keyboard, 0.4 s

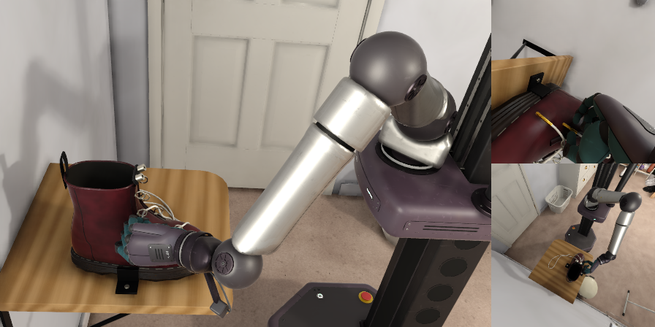R -121 633 638, -31 30 90, -93 10 -35, 6, tips 18 32 107, 18 62 108, 6 43 73, -10 40 66, -21 39 58. Base. Camera 748, 6 59 81, 99 -11 0

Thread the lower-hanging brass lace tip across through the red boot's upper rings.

> d5 r3 s12 little -1 0 0
